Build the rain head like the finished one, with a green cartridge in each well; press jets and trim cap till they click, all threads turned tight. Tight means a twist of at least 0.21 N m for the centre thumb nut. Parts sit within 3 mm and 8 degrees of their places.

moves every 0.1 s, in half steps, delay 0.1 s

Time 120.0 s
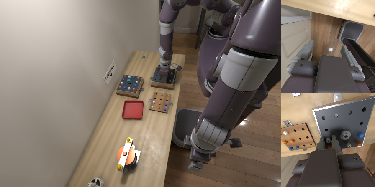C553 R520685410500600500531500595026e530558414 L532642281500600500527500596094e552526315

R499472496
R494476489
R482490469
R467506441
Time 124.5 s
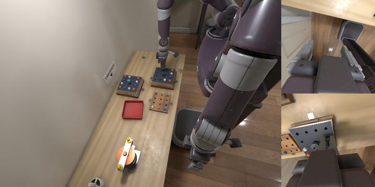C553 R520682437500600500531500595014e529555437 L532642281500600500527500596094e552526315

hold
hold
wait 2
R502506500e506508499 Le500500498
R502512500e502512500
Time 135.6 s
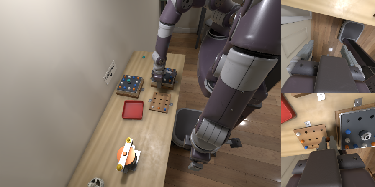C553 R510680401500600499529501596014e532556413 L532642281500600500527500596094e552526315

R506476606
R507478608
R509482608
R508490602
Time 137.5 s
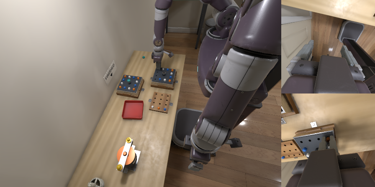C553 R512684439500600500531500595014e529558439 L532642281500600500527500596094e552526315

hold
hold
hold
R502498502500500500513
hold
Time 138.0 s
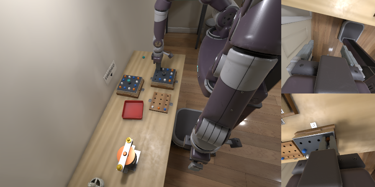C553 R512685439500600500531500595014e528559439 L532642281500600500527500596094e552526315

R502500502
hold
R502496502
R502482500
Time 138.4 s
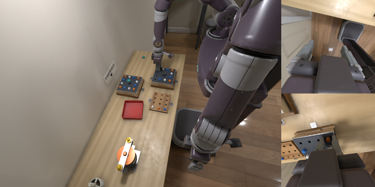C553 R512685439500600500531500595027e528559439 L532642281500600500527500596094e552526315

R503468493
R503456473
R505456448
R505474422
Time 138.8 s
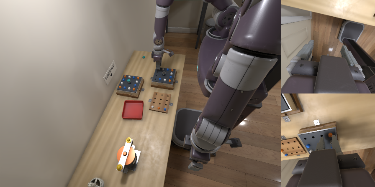C553 R512677433500600500530500595027e532552434 L532642282500600499527501596094e552526315

R507498401
R508514393
R508518393498498500500
R508518393
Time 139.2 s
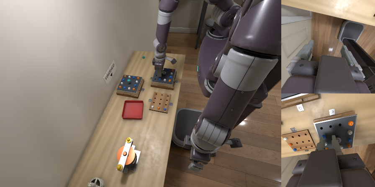C553 R513678411500600501530499595027e533554417 L532642281500600499527501596094e552526315

R508518393
R508518391
R508518391
R508520391
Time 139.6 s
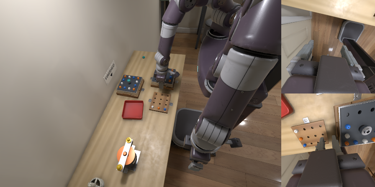C553 R514682388500600501530499596027e536559401 L532642281500600499527501596094e552526315

R508520393
R508522395
R507528399
R507542422498498500500
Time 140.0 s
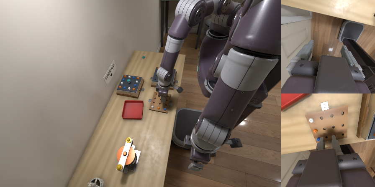C553 R516687366500600501530499595027e540568387 L532642281500600499527501596094e552526315

R505550448
R502542475
R501530494
R502516502
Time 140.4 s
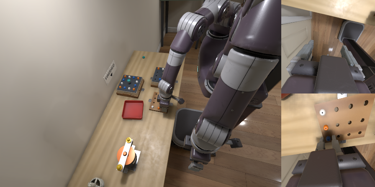C553 R516696359500600501529499596027e540578382 L532642281500600500527500596094e552526315

R500504502498500500500
hold
R500498500500500500473
hold
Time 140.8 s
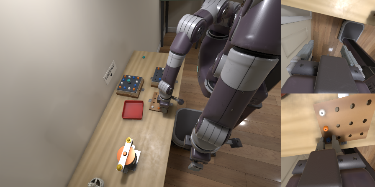C553 R516697359500600500529500596018e540578382 L532642281500600500527500596094e552526315

R502500502
hold
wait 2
R502486502
R501470506
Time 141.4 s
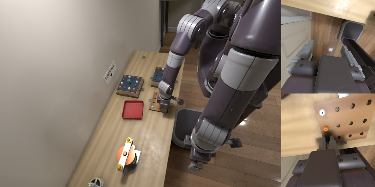C553 R516697359500600500529500596014e540577383 L532642281500600500527500596094e552526315

R498462525
R496462549
R493464578
R491468601
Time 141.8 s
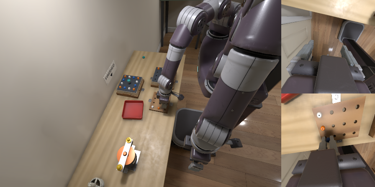C553 R515689366500600500529500596014e539568389 L532642281500600500527500596094e552526315

R491472611
R491474613502502500500
R491476613
R491474613
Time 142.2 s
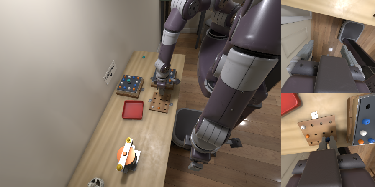C553 R513683389500600499530501596014e535559404 L532642282500600500527500596094e552526315

R491474613
R491476613
R491478611
R492482607
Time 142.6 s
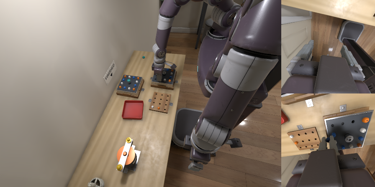C553 R511678413500600499529501596014e533554422 L532642281500600500527500596094e552526315

R494500592502502500500
R496518572
R497526541
R499526516
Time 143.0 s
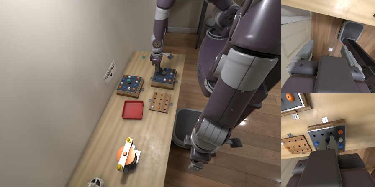C553 R509679430500600499530500595014e530556432 L532642282500600500527500596094e552526314

R501516504
hold
hold
hold
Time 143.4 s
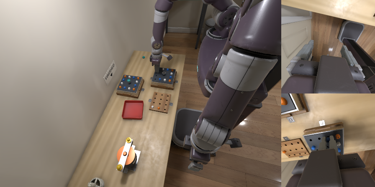C553 R509682431500600500530500595014e529557433 L532642281500600500527500596094e552526314

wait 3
R502506502
R504512501
R504512501
R502510502
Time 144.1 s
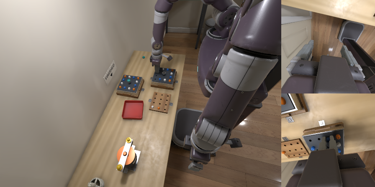C553 R509684431500600500530500595014e529559433 L532642281500600500527500596094e552526315

R502506502
hold
hold
R502500502500500500513
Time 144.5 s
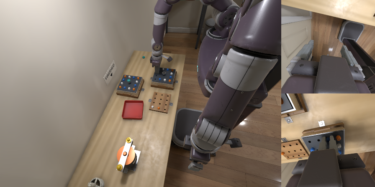C553 R509685431500600500530500595014e528560433 L532642281500600500527500596094e552526315

hold
hold
R502498502
R502496502
R502484502
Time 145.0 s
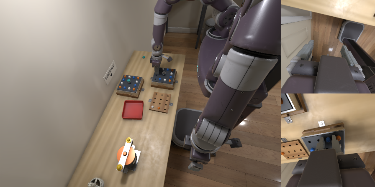C553 R509685431500600500530500595027e528560433 L532642281500600500527500596094e552526315

R502472498
R499470480
R494476456
R488490429
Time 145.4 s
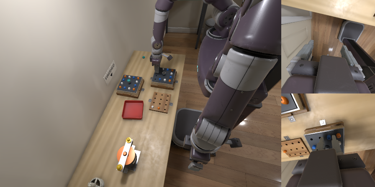C553 R509680428500600500530500595027e531556429 L532642282500600500527501596094e552526315

R482504408
R482514398498498500500
R482518396
R482516396
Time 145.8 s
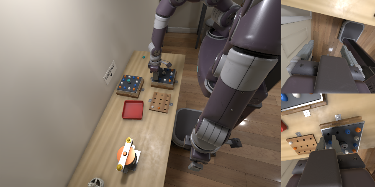C553 R505681408500600501530499596027e530560414 L532642281500600500527501596094e552526315

R484516397
R484518395
R482518398
R482520398
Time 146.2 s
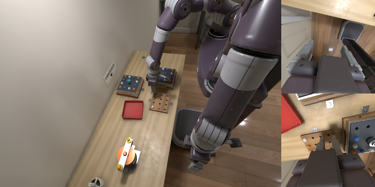C553 R501685385500600501530499596027e531568400 L532642281500600499527501596094e552526315

R483526401
R487536425
R491544449
R496538474
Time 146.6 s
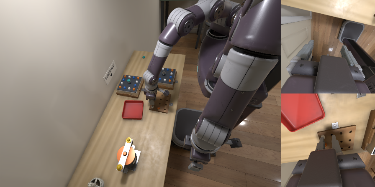C553 R497692367500600501529499596027e532581391 L532642281500600500527500596094e552526315

R499528494
R500514502
hold
hold
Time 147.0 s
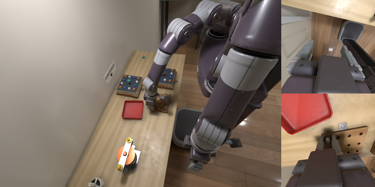C553 R497697365500600500529500596027e532585390 L532642282500600500527500596094e552526315

R502498502500498500473
hold
hold
R502500502
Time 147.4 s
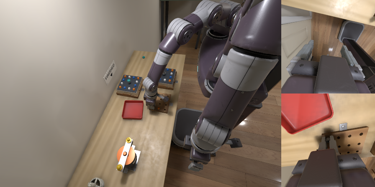C553 R497697364500600500529500596014e532585390 L532642281500600500527500596094e552526315

hold
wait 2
R502486502
R503474506
R503468516
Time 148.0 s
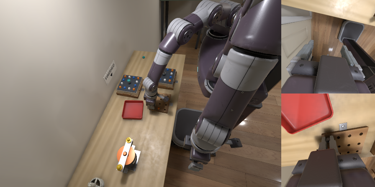C553 R497696365500600500529500596014e532582391 L532642281500600500527500596094e552526315

R506472534
R511472563500502500500
R516472591
R520472604
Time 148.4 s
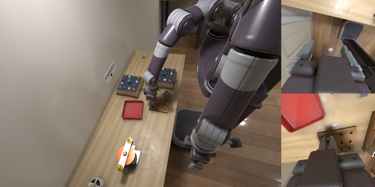C553 R498690374500600499529501596014e531572398 L532642281500600500527500596094e552526315

R521474610
R522474614
R519474612502502500500
R519474612
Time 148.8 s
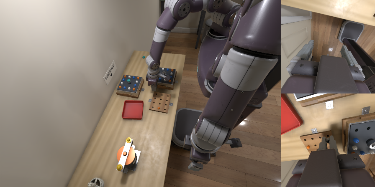C553 R503684398500600499530501595014e530562412 L532642281500600500527500596094e552526315

R518476606
R518484592
R515494573
R510508545
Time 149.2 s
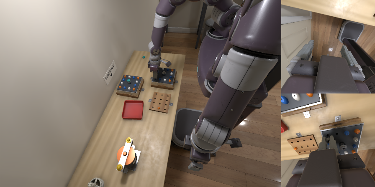C553 R506680419500600499530501595014e531557425 L532642282500600500527500596094e552526315

R502514522
R501512508
hold
hold
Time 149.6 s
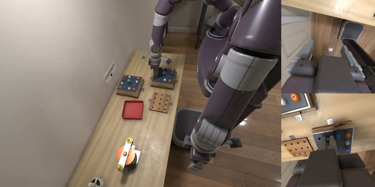C553 R507682423500600500530500595014e530559427 L532642281500600500527500596094e552526314

R502498502
hold
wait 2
R502504500
R502510500
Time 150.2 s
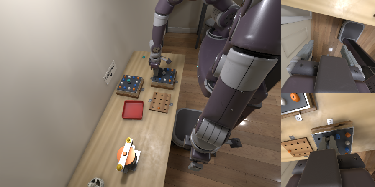C553 R507683423500600500530500595014e529559427 L532642281500600500527500596094e552526315

R502512502
R502510502
R502506502
hold
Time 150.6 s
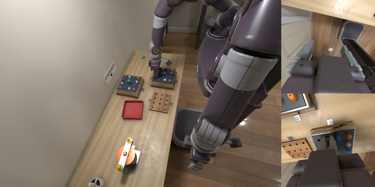C553 R507685423500600500530500595014e529561427 L532642281500600500527500596094e552526315

hold
hold
R502498502500500500513
hold
hold
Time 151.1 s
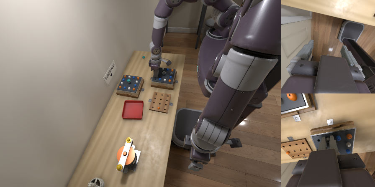C553 R507685423500600500530500595027e529561427 L532642281500600500527500596094e552526315

hold
R502492500
R502478500
R501472496
R502474486
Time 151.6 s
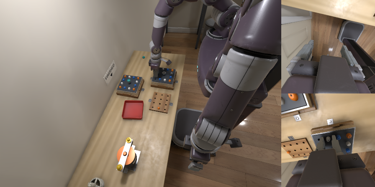C553 R507682423500600500530500595027e530558426 L532642281500600500527500596094e552526315

R502486463
R501498433
R501510411
R501516400
